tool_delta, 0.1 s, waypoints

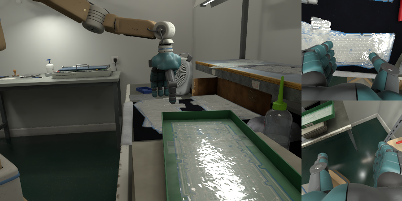R -389 132 79, 73 68 5, -17 25 -95, 156, tips 0 -96 181, 43 93 184, 14 93 184, -14 93 184, -43 93 184. L 65 219 980, 3 100 0, 20 -1 -98, 114, tips 0 71 181, 43 -69 184, 14 -69 184, -14 -69 184, -43 -69 184. Camera 314, -1 24 97, 100 3 0

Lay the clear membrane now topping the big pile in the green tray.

R500500500500500500500 L496501554501497500501t500501500i500500500m500500500r500500500l500500500
